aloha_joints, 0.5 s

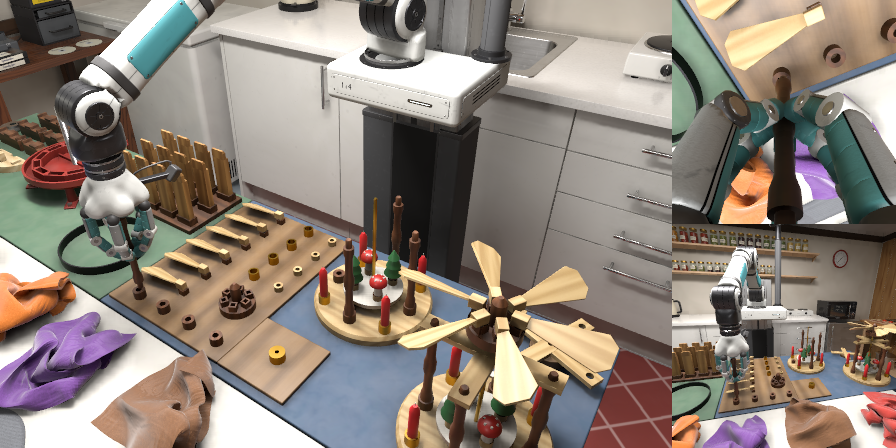R joints 9 55 65 0 59 -21, 756 -105 955, 0 0 -100, 98 20 0, 9, tips 0 -12 146, 12 -4 146, 7 10 146, -7 11 146, -12 -4 146. Torso joints 753. Base. Camera 1142 616 1509, -66 -49 -57, -58 81 -2
[0.156, 0.959, 1.141, 0.007, 1.022, -0.366, 0.06, 0.000, -0.012, 0.146, 0.012, -0.004, 0.146, 0.007, 0.010, 0.146, -0.007, 0.011, 0.146, -0.012, -0.004, 0.146, 0.753, 0.000, 0.000, 0.000]

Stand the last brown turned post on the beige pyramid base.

[0.048, 0.724, 1.484, 0.006, 0.915, -0.257, 0.12, 0.000, 0.012, 0.129, -0.020, 0.007, 0.119, -0.012, -0.017, 0.120, 0.011, -0.017, 0.120, 0.018, 0.006, 0.120, 0.753, 0.000, 0.000, 0.000]
